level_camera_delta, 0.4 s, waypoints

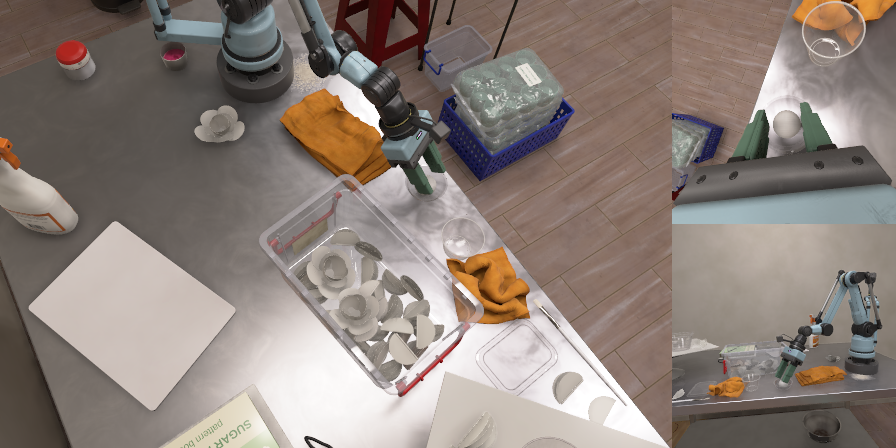R 190 871 522, 49 82 -29, -51 0 -86, 43. Camera 922, 2 90 44, 100 -2 0

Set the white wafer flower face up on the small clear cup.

R455445516504506506510
